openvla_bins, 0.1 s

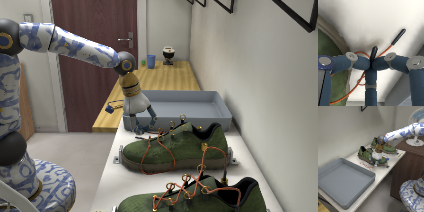R -52 90 950, 23 89 40, 38 -46 80, 3, tips 0 -10 133, 8 6 133, -7 4 132. Base. Camera 1567, 1 -93 -37

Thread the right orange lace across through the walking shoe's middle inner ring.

129 125 124 128 115 122 3 128 128 128 128 128 128 128 128 128 128 128 128
